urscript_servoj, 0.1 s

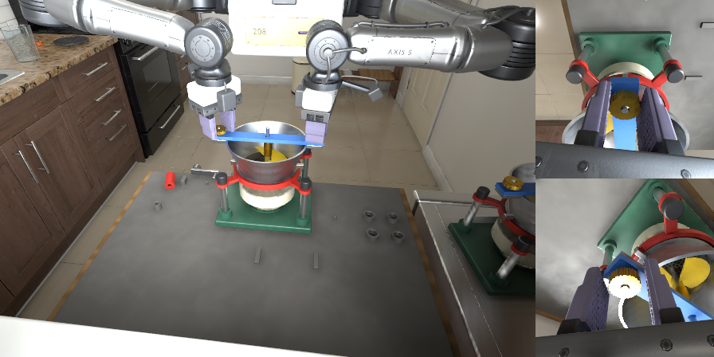R joints 97 36 -104 123 -90 78 -143, 408 -111 219, -1 0 -100, -76 65 1, 37. L joints 84 35 -89 122 84 -90 -13, 407 96 220, 0 -1 -100, 98 -19 0, 28. Torso joints 421. Base. Camera 1001 64 549, -79 -9 -61, -12 99 0
servoj([1.6886, 0.6204, -1.8224, 2.1455, -1.5788, 1.3656, -2.4966]) # right
rq_move(155) # right
servoj([1.4588, 0.6026, -1.5555, 2.1372, 1.4707, -1.5739, -0.2286]) # left
rq_move(179) # left
set_torso([0.421])
set_base([0.000, 0.000, 0.0000])

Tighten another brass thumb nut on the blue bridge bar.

servoj([1.6886, 0.6207, -1.8224, 2.1457, -1.5787, 1.3656, -2.4953]) # right
rq_move(255) # right
servoj([1.4586, 0.6023, -1.5554, 2.1371, 1.4708, -1.5737, -0.2296]) # left
rq_move(255) # left
